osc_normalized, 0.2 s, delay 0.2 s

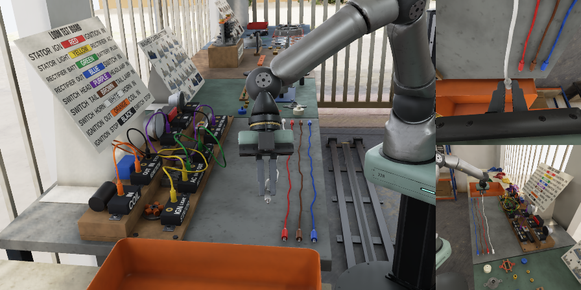R 659 8 88, 37 38 -85, -72 69 0, 10. Base. Camera 1241 560 527, -59 -71 -39, -75 65 -5

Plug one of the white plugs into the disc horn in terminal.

[-0.078, -0.168, 0.144, -0.151, 0.119, 0.119, 0.99, 0.000, 0.000, 0.000]
